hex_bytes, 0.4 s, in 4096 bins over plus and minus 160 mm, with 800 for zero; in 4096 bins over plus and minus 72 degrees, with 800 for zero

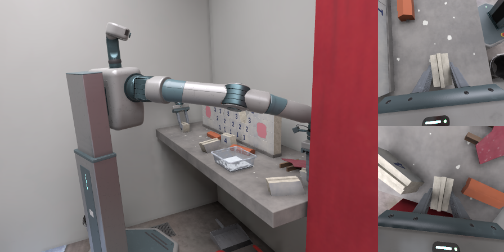R 495 550 1146, 0 100 0, 81 0 59, 49. L -68 550 2144, 17 91 -37, -91 0 -41, 49. Base. Camera 592, -2 25 97, 100 6 0

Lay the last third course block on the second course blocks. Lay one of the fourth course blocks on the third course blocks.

7FE808785800800800B1683380079A800800800B17800800800
